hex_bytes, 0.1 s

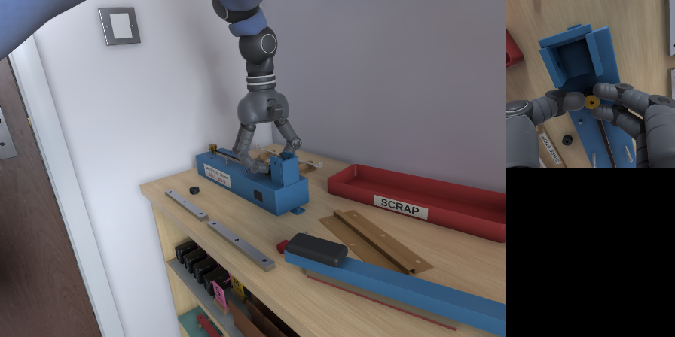R 8 265 705, -1 100 0, -96 -1 -27, 8, tips 0 -18 158, 15 12 160, -15 12 160. Camera 339, -3 35 94, 100 10 0

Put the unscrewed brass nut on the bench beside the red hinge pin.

7FE8017D4800800800FFF800800800800800800800800800
